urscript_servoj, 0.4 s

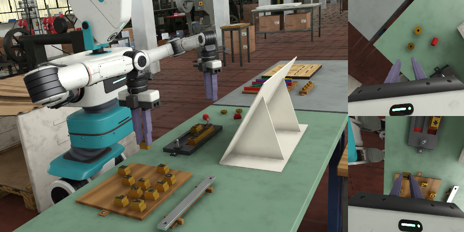R joints 113 52 -98 129 -72 90 -6, 330 -191 76, 0 -2 -100, 99 -14 0, 24. L joints 105 74 -91 116 99 -100 -89, 381 354 73, 0 1 -100, 76 -66 -1, 38. Torso joints 287. Camera 908 -1158 496, -41 86 -30, 91 40 -10
servoj([1.9804, 0.9100, -1.7050, 2.2554, -1.2590, 1.5775, -0.1066]) # right
rq_move(207) # right
servoj([1.8258, 1.2998, -1.5930, 2.0179, 1.7277, -1.7503, -1.5551]) # left
rq_move(179) # left
set_torso([0.287])

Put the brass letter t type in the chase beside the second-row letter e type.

servoj([1.9395, 0.5078, -1.6846, 2.0324, -1.2543, 1.4937, 0.0597]) # right
rq_move(225) # right
servoj([1.8234, 1.3015, -1.5941, 2.0184, 1.7268, -1.7463, -1.5565]) # left
set_torso([0.289])
